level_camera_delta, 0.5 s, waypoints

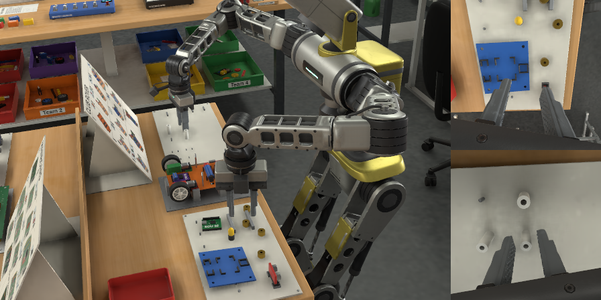R -183 920 1666, 0 100 0, -41 0 91, 29. L 1 798 1031, 0 100 0, 100 0 -2, 38. Base. Camera 948, -2 53 85, 100 5 0

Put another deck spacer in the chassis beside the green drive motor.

R500492500500500500471 L500500500 B500500500
